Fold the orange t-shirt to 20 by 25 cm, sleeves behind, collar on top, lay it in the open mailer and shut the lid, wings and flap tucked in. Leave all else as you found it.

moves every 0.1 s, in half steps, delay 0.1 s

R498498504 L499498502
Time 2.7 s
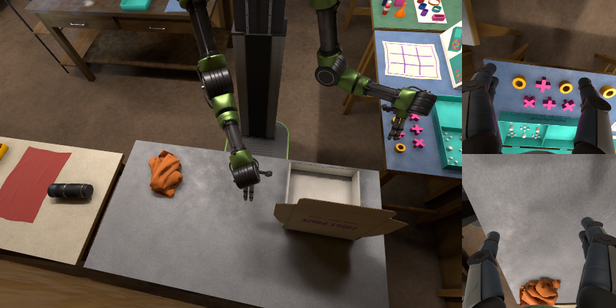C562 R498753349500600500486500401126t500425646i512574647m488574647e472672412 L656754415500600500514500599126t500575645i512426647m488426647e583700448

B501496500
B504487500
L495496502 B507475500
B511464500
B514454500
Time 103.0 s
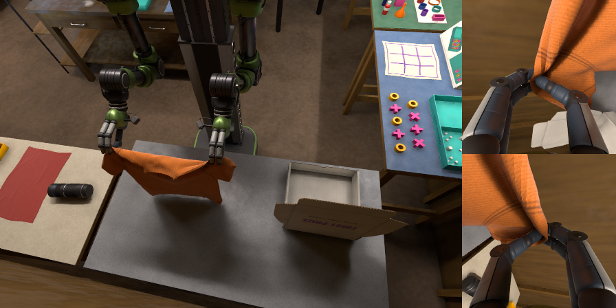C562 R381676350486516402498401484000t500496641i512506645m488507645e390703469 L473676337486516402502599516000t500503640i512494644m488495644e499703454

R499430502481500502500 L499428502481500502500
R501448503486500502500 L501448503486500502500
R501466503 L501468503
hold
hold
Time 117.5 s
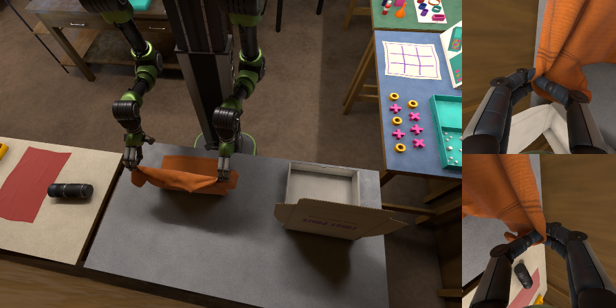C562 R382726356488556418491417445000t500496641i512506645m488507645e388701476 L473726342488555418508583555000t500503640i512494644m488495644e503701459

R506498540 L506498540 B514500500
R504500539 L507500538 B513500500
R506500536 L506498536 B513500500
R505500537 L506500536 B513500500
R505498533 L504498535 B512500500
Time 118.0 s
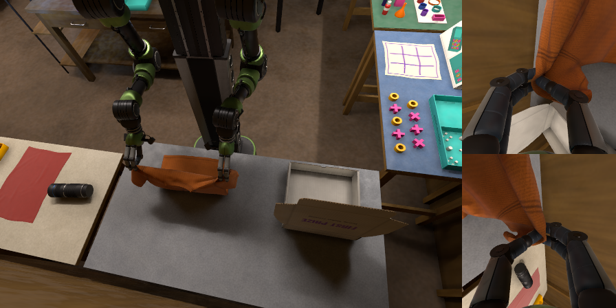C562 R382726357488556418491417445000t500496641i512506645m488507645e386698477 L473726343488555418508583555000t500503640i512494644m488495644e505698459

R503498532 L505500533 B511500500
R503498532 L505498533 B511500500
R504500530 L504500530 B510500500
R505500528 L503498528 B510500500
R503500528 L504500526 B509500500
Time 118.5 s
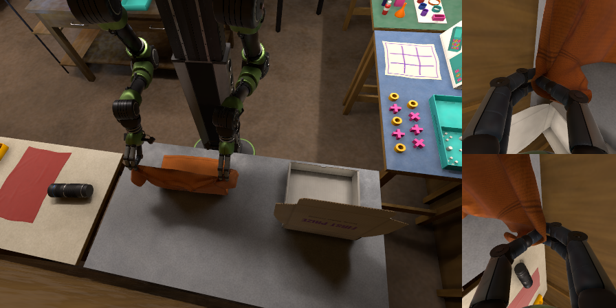C562 R382726357488556418491417445000t500496641i512506645m488507645e384695478 L473726343488555418508583555000t500503640i512494644m488495644e507696459

R504498526 L504500524 B509500500
R503500523 L504500524 B508500500
R503500521 L503498523 B508500500
R502500521 L502500521 B507500500
R502500519 L502500519 B506500500
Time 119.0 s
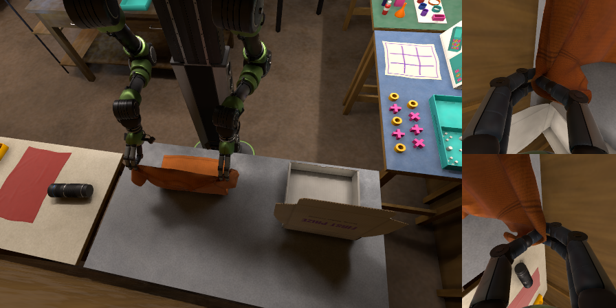C562 R382726358488556418491417445000t500496641i512506645m488507645e383693479 L473726344488555418508583555000t500503640i512494644m488495644e509693459

R503498517 L501500516 B506500500
R501498516 L501500516 B505500500
R502498514 L502500514 B504500500
R501500512 L501498512 B504500500
R502500510 L502498510 B504500500
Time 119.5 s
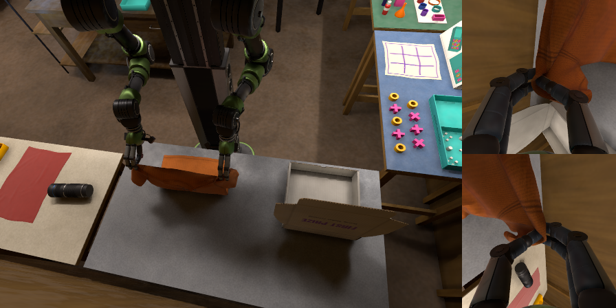C562 R382726358488556418491417445000t500496641i512506645m488507645e381691479 L473726344488555418508583555000t500503640i512494644m488495644e511691459

R501500507 L501500507
R500500504 B502500500
R500500504 L500500504
R500500504 L500498504
hold
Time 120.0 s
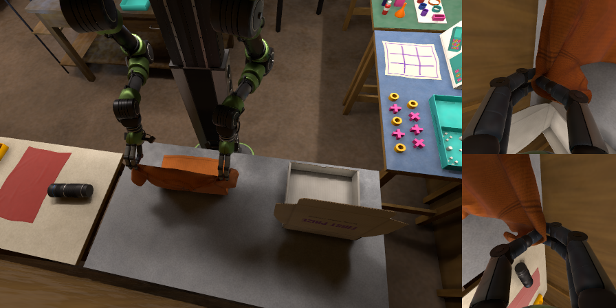C562 R382726358488556418491417445000t500496641i512506645m488507645e380690479 L473726344488555418508583555000t500503640i512494644m488495644e512690459

hold
hold
hold
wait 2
R499504493503500499500 L499504493503500499500
R497510483504500500500 L499510484504500500500
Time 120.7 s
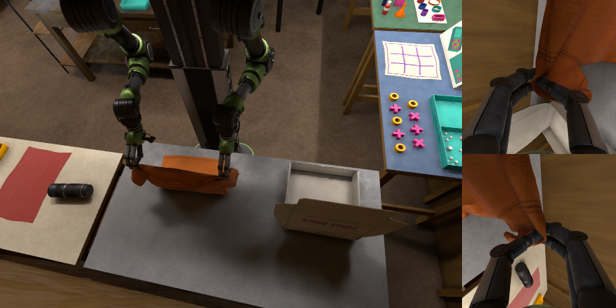C562 R382726358488556418491417445000t500496641i512506645m488507645e380690480 L473726344488555418508583555000t500503640i512494644m488495644e512690459

R496518470507500499500 L496518470507500499500
R495526458510500498500 L495526458510500498500
R492532446513500499500 L492532446514500498500
R491538439516500499500 L491538437516500499500
R490540434516500499500 L490540434517500497500
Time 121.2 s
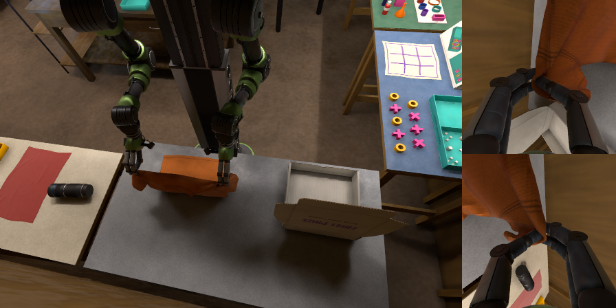C562 R381730352488560421491420441000t500496641i512506645m488507645e383694471 L473730338488560421509580559000t500503640i512494644m488495644e507695452

R489542431517500497500 L493542433517500497500
R489540431519500498500 L490540434517500497500
R489540433519500498500 L492540435519500498500
R490542436518500499500 L490542434519500498500
R490544436516500499500 L492544435518500499500
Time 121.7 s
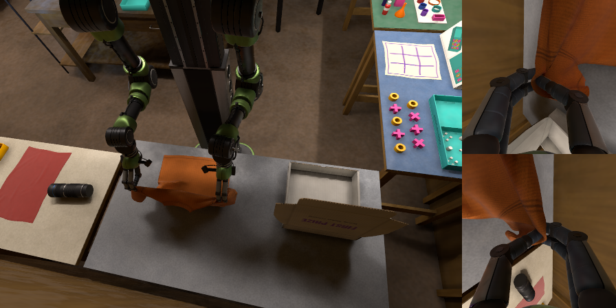C562 R379739339489569429489428432000t500496641i512506645m488507645e385701451 L471739325489569428510572568000t500503640i512494644m488495644e499701434

R491544437517500497500 L492544435516500499500
R491544437517500497500 L491544437517500497500
R491546437517500497500 L491544439517500497500
R491546439516500499500 L491546439517500497500
R491546439516500499500 L492546439516500499500
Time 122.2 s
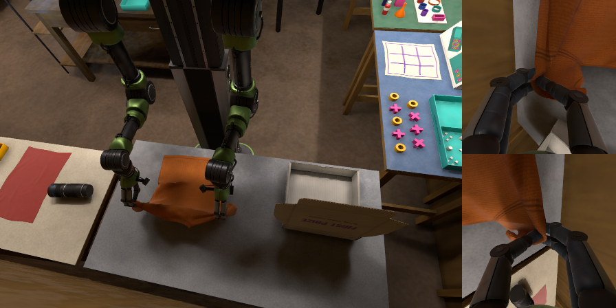C562 R377748325491577437488437423000t500496641i512506645m488507645e384703432 L469748311491577437512563577000t500503640i512494644m488495644e494703416

R492546439516500499500 L491546439516500499500
R493546438517500497500 L491546439516500499500
R492544439517500497500 L491546437516500499500
R491544439516500499500 L493546438514500498500
R489544438514500498500 L493544438514500498500
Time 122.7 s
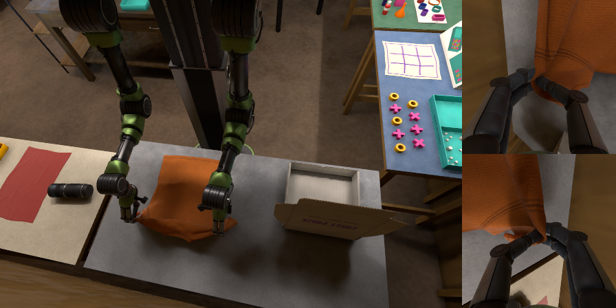C562 R375759312492584447487446417000t500497641i512506645m488507645e383702413 L467759298492584447512554583000t500503640i512494644m488495644e489702397

R490544436512500499500 L491544439512500497500
R491544437512500499500 L491544439512500497500
R492546441512500499500 L492546441512500499500
R493550444512500499500 L493548442512500499500
R493548448510500498500 L493548448512500499500
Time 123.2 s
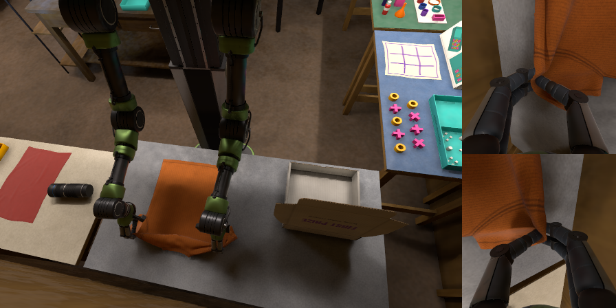C562 R373769299493589455487455412000t500497641i512506645m488507645e381695394 L465769285494589455513545588000t500503640i512494644m488495644e485695378

R494544455510500498500 L494544455509500500500
R495534467507500499500 L495534467507500499500
R497524479 L497524479
R498512490 L498512490
R499504497 L501504498
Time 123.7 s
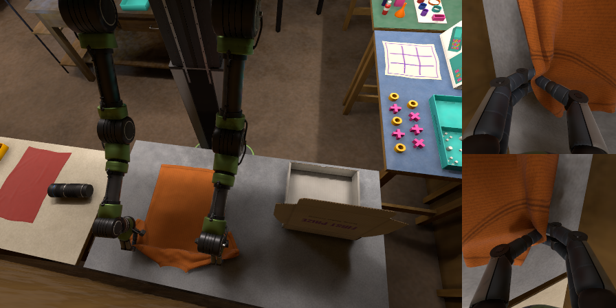C562 R371778290494592461486460409000t500497641i512506645m488507645e379685375 L463778276494592461514539591000t500503640i512494644m488495644e481684360

hold
hold
L501498503
R501498503
hold
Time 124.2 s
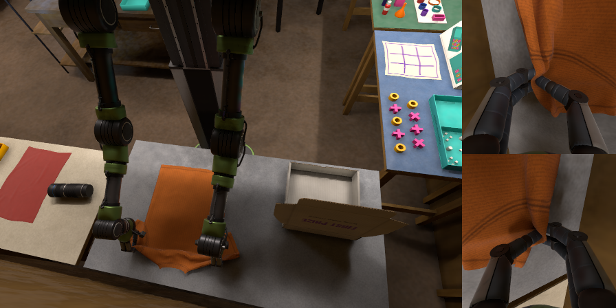C562 R371779289494592461486461409000t500497641i512506645m488507645e379683373 L463779275494592461514539591000t500503640i512494644m488495644e481683358

hold
R502496505 L500496504
hold
hold
R500498504 L500498504
hold
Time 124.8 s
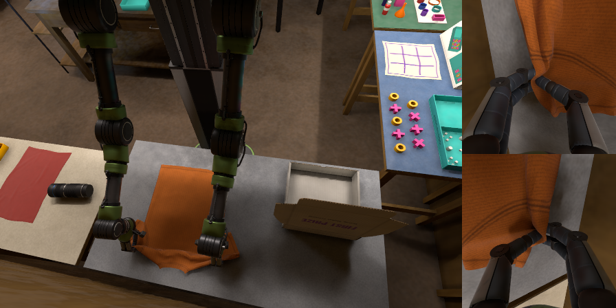C562 R371779290494592461486461409000t500497641i512506645m488507645e379684374 L463779276494592461514539591000t500503640i512494644m488495644e481683358

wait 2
Rt500516491i500485492m500485492 L501496503t500486493i500514493m500514493
R500496500t500505498i500494497m500494497 L500496500t500496499i500506498m500505498
R501496498t500493503i500504501m500503501 L501494498t500508504i500496501m500495501
R499494497t500488505i500508502m500508502 Lt500513505i500491502m500491502
R501496498t500484504i500511501m500511502 L501494498t500517505i500488502m500488502
R499494497t500490502i500507501m500507501 L501496498t500510502i500492501m500492501
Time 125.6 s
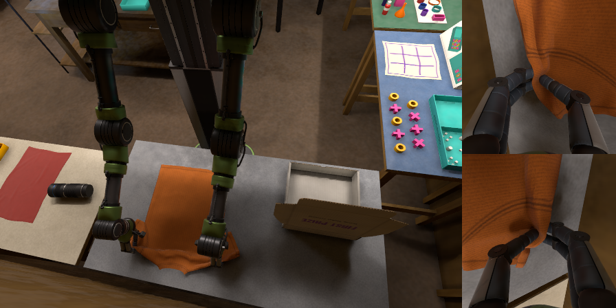C562 R371778289494592461486461409006t500488645i512511646m488512646e379683373 L463778275494592461514539591006t500512644i512488646m488488646e481682357

Rt500493500i500507500m500507500 L499494497t500507500i500493500m500493500
R499494497i500504500m500503500 L499494497t500503500i500497500
R499494497t500495500i500506500m500506500 L499494497t500505500i500495500m500495500
R499492497i500504500m500504500 L499492497t500504500i500496500m500496500
R499480497i500503500 L499480497
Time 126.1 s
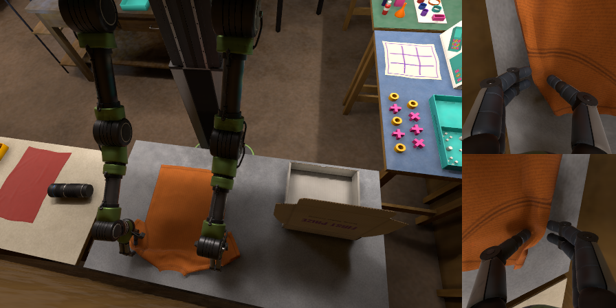C562 R371778288494592461486461409026t500478646i512521647m488521647e379682372 L463778274494592461514539591026t500522645i512479647m488479646e480681356

R499466497 L499466497497500501500
R500454496497500501500m500501500 L500454496
R500448496496500500500t500499500i500501500m500501500 L500448496496500500500t500501500i500499500m500499500
R500448496496500500500m500501500 L500446496496500500500
R500450496496500500500 L499450497496500500500
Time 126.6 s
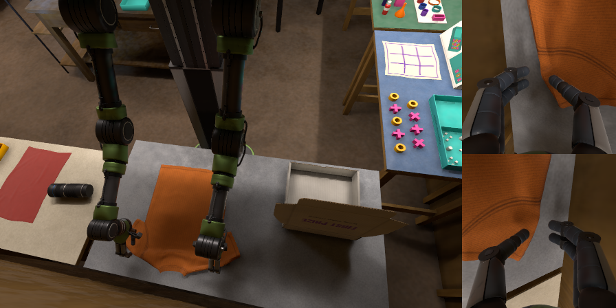C562 R371771287494591460486459410031t500476646i512523647m488523647e379684375 L463770272494591460514541590031t500525645i512477647m488477646e481684359

R497462497496504498500 L495464502497496503500
R494476499497508497500 L487478509496490505500
R490484502496516494500 L477488522495482506500
R488484503493522490500 L468490536494476508500
R483482508492530488500 L462488551495468511500
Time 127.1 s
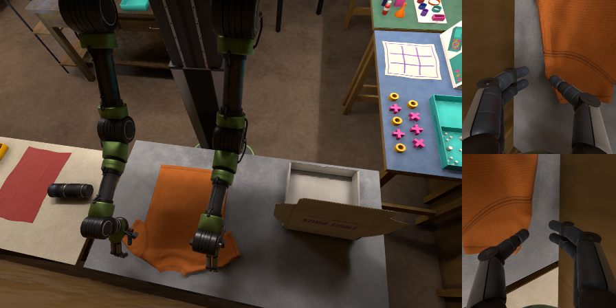C562 R370764286493590458480458412032t500475646i512524647m488524647e379686378 L460765274495590457507544590032t500525645i512476647m488476646e482687364

R481480509493534486500 L456484563496464514500
R480478511493536486500 L455480576497460516500
R480476511492538483500 L453478584498460519500
R481476513493538481500 L457474590502462521500
R483474514493536481500 L459470596504464520500
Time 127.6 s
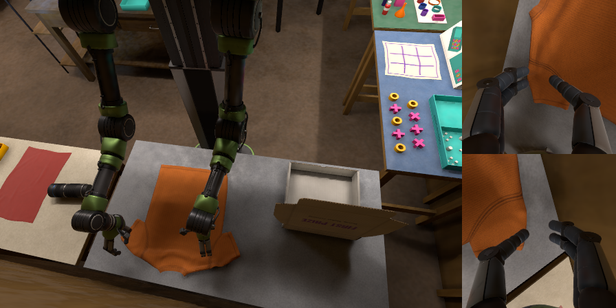C562 R366760287492589455455456422032t500475646i512524647m488524647e377689382 L451761287497588453479545587032t500525645i512476647m488476646e482695379

R484474517495534482500 L463466600507466519500
R484474517495532482500t500501500i500499500m500499500 L466464603508468517500i500501500
R485474518497532483500 L471462603508470517500t500499500m500501500
R487474518497530483500 L475460603510472518500
R490474517497528483500 L480458603512474517500
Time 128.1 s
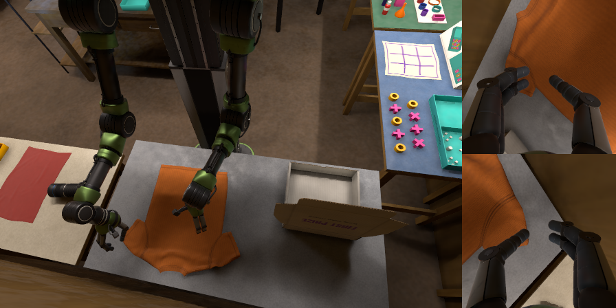C562 R362755290492588454433461437030t500476646i512523647m488523647e375692388 L444754308497590457454537581031t500525645i512477647m488477646e486701396

R490476517497526483500 L481460601513476515500
R491478516498528486500 L470470590511472509500
R490480513499532487500 L454482578508466506500i500501500
R491484511499536487500 L437492570508462501500i500501500
R491486509499536487500 L429498569508460501500i500500499
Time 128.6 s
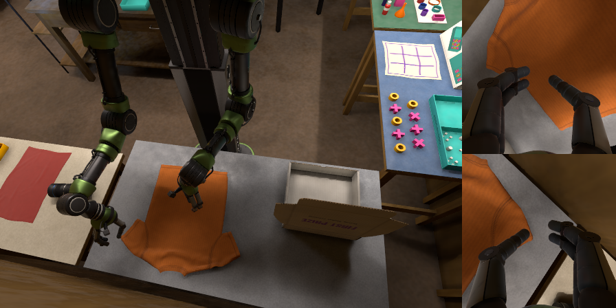C562 R360751293492589454417468453030t500476646i512523647m488523647e374695393 L438748327498593463435527571030t500524645i512478647m488477646e491703409

R493486510499536487500 L424500571510458502500i500499500
R492486512500536485500 L424502575509458504500i500499500
R494486513500536485500 L426502581511460505500
R497486512500534485500 L427500583512462508500
R499488513500532485500 L430500587513464510500t500496499i500503499m500503499
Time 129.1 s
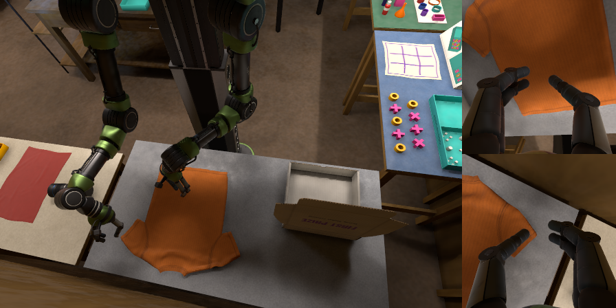C562 R358748295489590457405478476030t500476646i512523647m488523647e374696397 L423748342507595470417522551030t500524645i512477646m488477646e491703412

R501488512501532483500 L432498588513466510500t500500501i500499500m500499500
R501488512501530483500 L434498591515468511500t500500501i500500501m500500501
R501486512501528483500 L436498592516470514500i500499501m500499501
R503486512503528484500 L440496594516472514500
R503486512503526484500 L443496593518472515500
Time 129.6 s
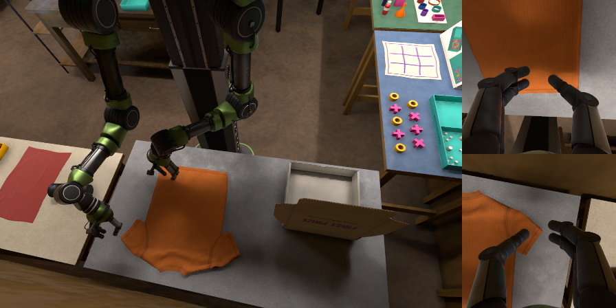C562 R358746297491591460401489497030t500476646i512523647m488523647e374698400 L409748360506598481406512531029t500523646i512477647m488477647e492703414

R504488511502524486500 L449494589518476513500
R504490511501520487500t500501500i500499500m500499500 L457496581517480512500i500501500m500501500
R503490508500516489500 L466496566513484510500
R504492506501512492500 L476496548509488509500
L487498529
